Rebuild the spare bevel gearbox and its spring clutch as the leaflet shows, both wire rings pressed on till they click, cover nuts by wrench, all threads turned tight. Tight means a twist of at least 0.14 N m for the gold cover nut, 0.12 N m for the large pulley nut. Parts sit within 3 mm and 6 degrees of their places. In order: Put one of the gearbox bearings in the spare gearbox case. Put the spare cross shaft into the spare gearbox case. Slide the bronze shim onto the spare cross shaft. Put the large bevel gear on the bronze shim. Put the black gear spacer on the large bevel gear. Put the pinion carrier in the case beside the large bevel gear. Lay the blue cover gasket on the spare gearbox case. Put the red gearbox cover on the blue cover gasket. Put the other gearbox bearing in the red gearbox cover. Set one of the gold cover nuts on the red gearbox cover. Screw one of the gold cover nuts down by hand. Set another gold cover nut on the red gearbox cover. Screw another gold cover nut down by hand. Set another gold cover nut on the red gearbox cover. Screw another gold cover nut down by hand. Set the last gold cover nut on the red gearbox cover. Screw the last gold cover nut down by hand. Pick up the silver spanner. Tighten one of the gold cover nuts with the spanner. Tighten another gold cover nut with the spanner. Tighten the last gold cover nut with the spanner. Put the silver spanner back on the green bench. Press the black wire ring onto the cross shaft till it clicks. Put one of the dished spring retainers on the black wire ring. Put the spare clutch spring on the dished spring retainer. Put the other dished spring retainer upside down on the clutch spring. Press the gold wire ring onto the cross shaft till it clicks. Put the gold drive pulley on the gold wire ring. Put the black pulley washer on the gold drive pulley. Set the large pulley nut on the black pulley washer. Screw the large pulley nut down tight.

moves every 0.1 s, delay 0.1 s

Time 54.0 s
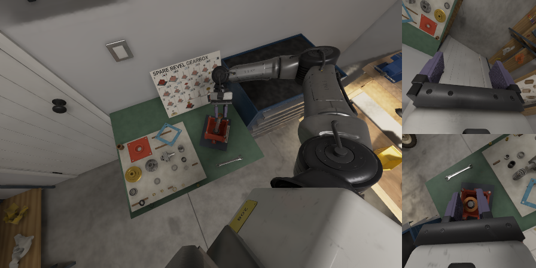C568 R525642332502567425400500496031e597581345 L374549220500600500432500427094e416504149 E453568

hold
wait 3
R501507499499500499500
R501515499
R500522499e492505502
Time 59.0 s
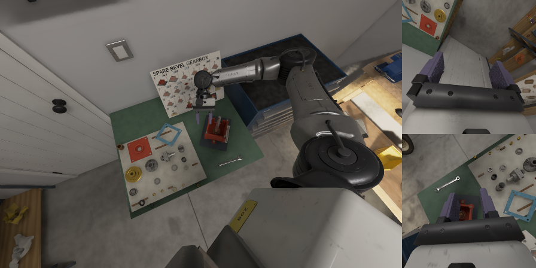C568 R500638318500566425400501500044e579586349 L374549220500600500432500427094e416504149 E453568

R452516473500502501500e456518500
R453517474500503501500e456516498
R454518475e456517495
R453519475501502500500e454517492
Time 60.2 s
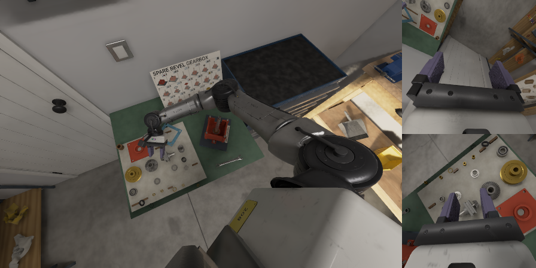C568 R442664286494566426400501509044e522608332 L374549220500600500432500427094e416504149 E453568

R463525479
R470523484501502501500
R482523492
R493521497
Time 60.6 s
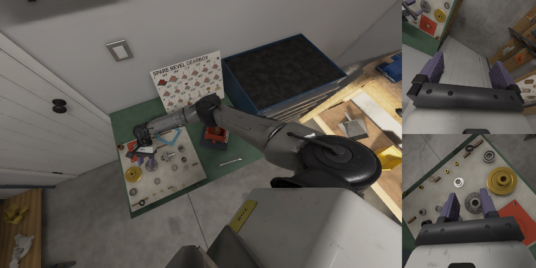C568 R430674279492567426401500511044e509613319 L374549220500600500432500427094e416504149 E453568

R499514501
hold
hold
hold
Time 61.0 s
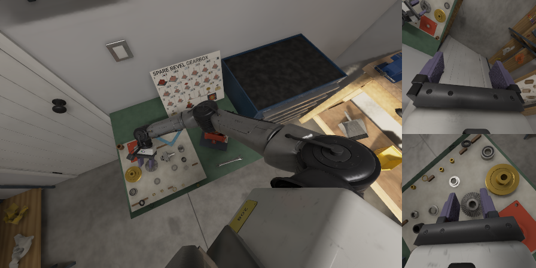C568 R429678279491567426401500512044e509615317 L374549220500600500432500427094e416504149 E453568

R500500500
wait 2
R500509500
R500518500
R500522498
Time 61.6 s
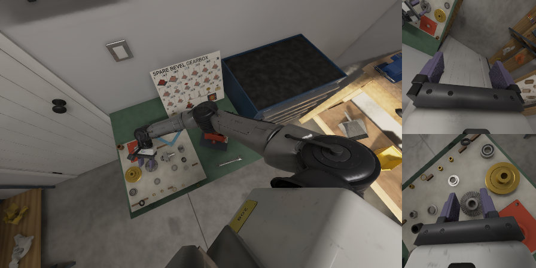C568 R429681279491567426401500512044e508616315 L374549220500600500432500427094e416504149 E453568

R500519498
R500516500
R500512500
R500508500
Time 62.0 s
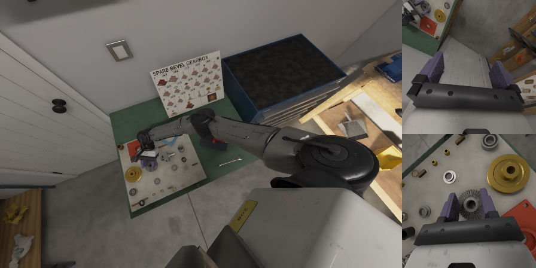C568 R429688279491567426401500512044e506619310 L374549220500600500432500427094e416504149 E453568

hold
hold
R500499500500500500480
hold
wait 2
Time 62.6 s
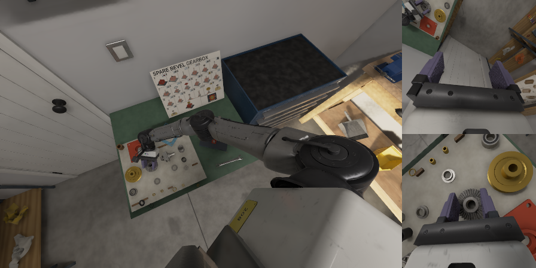C568 R429689279491567426401500512044e506620309 L374549220500600500432500427094e416504149 E453568

hold
hold
hold
hold
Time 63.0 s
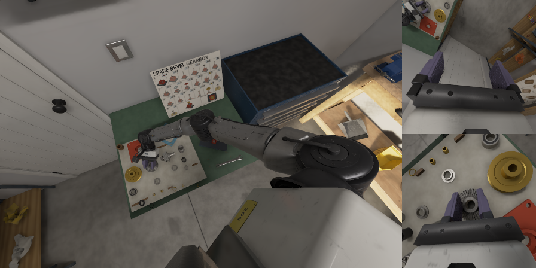C568 R429689279491567426401500512031e506620309 L374549220500600500432500427094e416504149 E453568

hold
R500500500500500500490
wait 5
R500487500
R500473501
R504461505
R511458509
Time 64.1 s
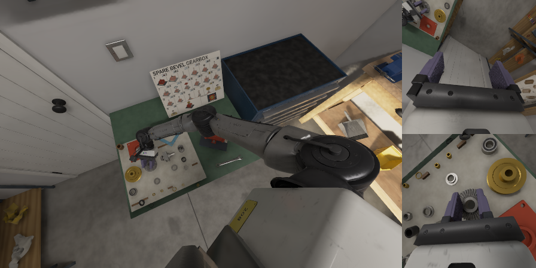C568 R430680279491567427401500512031e509616317 L374549220500600500432500427094e416504149 E453568

R525462514499499500500e527481538
R536468520499498500500
R542472524499498500500
R543473525499498500500
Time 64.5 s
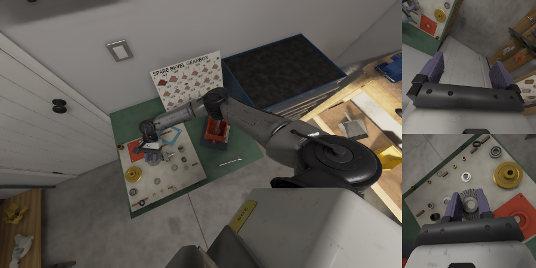C568 R443666286492567426401500510031e523609332 L374549220500600500432500427094e416504149 E453568

R543472525500497500500
R543473525
R544474526500498499500
R545475526499498499500
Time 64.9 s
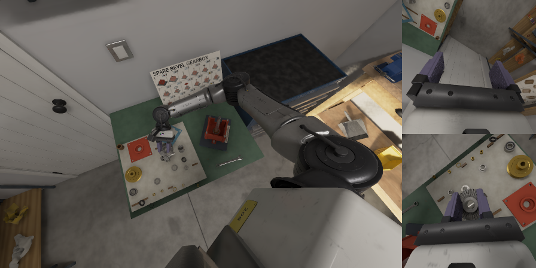C568 R461655296495567426400500507031e541602343 L374549220500600500432500427094e416504149 E453568

R545475526499497500500e544479517
R545477526e544479514
R545479526500498500500e544481510
R546480526500497500500e544482507
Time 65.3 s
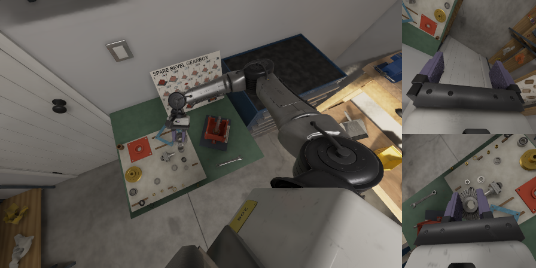C568 R480646306497567426400500504031e560594349 L374549220500600500432500427094e416504149 E453568

R546481527500497500500e544482504
R546482528499498500500e545483501
R547483528499498500500e544482499
R548485527500497499500e542482497
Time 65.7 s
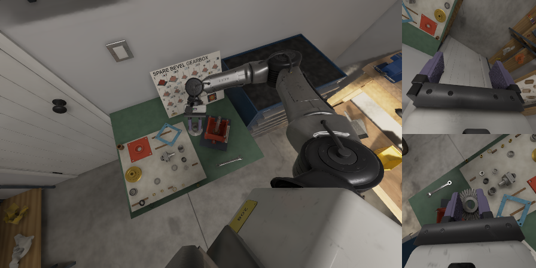C568 R500639317499567426400500501031e579586349 L374550220500600500432500427094e416504149 E453568

R548486527500497499500e541484494
R547486527500498500500e539484492
R543489525499498500500e534484492
R536493522500498500500
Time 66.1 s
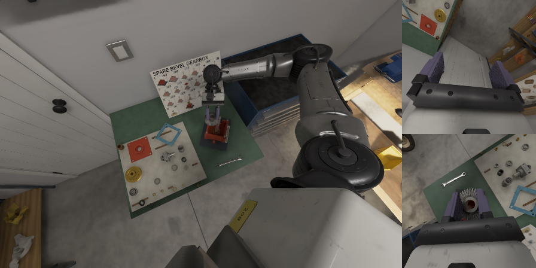C568 R519633328502567426400500498031e595579346 L374550220500600500432500427094e416504149 E453568

R522504514
R511513507500499500500
R503512502
hold
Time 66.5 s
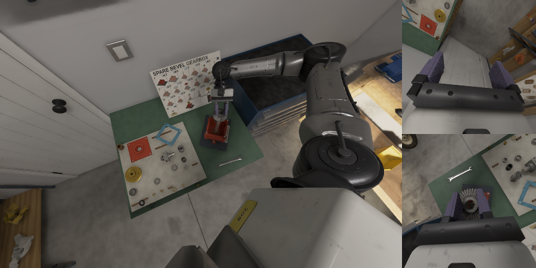C568 R525637331503567426400500496031e598579345 L374549220500600500432500427094e416504149 E453568

hold
hold
hold
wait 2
R501507501
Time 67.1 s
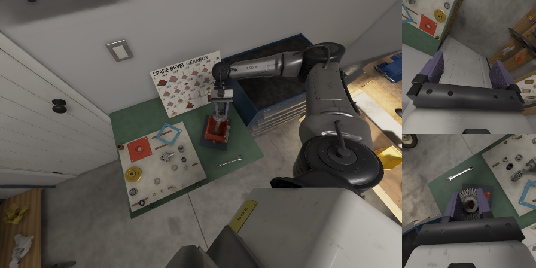C568 R525637331503567426400500496031e598579345 L374549220500600500432500427094e416504149 E453568

R501515501500500501500
R501521500
R500522500
R500520500
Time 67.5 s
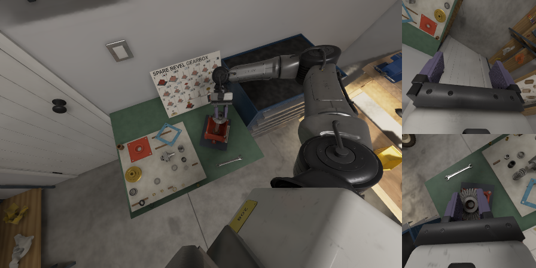C568 R526645331502567426400499496031e597582345 L374549220500600500432500427094e416504149 E453568

R500516501
R500512501
R500508501
R500504500
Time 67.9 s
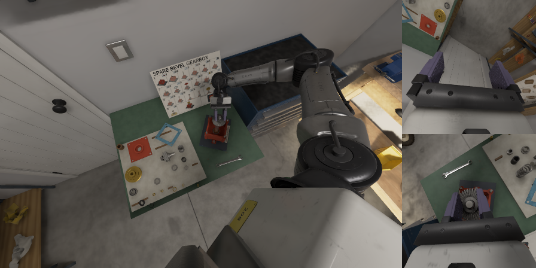C568 R526650331502567426400499496031e595584345 L374549220500600500432500427094e416504149 E453568

hold
hold
hold
R500510500
R500522500
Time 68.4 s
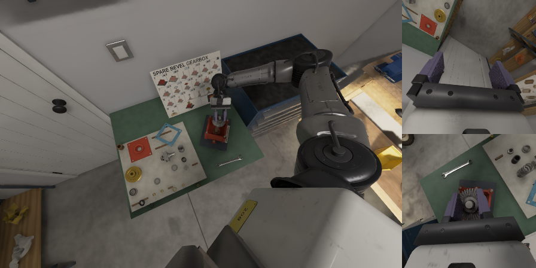C568 R526651331502567426400499496031e595585345 L374549220500600500432500427094e416504149 E453568

R500531500
R500533500
R500534501e487514500
R500533500e487513500
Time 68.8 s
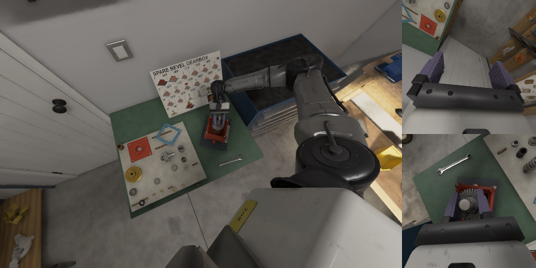C568 R526664331502567426400499496031e590591345 L374549220500600500432500427094e416504149 E453568

R500529501
R501523500
R500512500
hold
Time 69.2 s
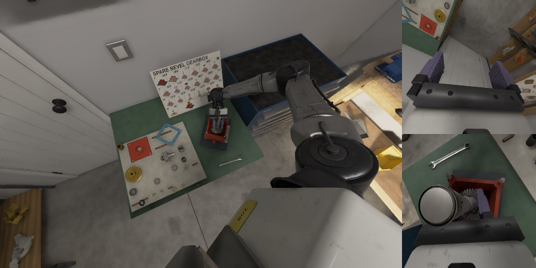C568 R526676331502567426400499496031e586596345 L374549220500600500432500427094e416504149 E453568

hold
R500499501
R500500500500500500510
R500500500
hold
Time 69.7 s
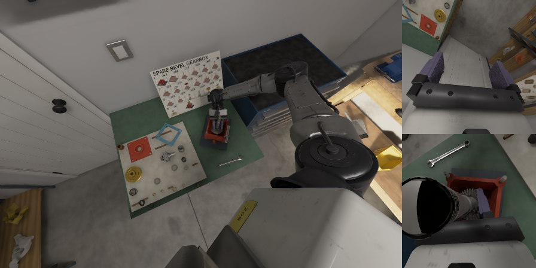C568 R526676331502567426400499496031e586596345 L374549220500600500432500427094e416504149 E453568

hold
hold
hold
hold
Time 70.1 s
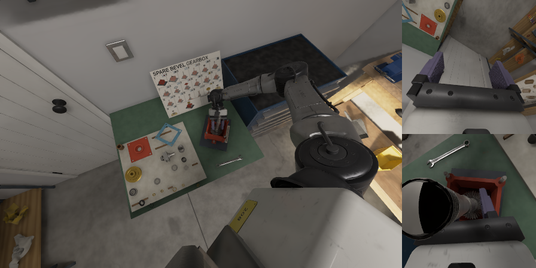C568 R526676331502567426400499496041e586596345 L374549220500600500432500427094e416504149 E453568

hold
R500487500
R500473500
R500462501
R500458501
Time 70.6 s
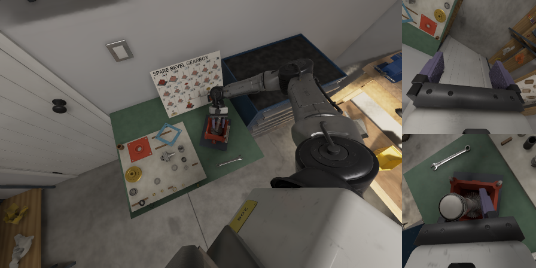C568 R526667331502567426400499497041e590591345 L374549220500600500432500427094e416504149 E453568

R500456500
R500455500
R500455500
R499455500
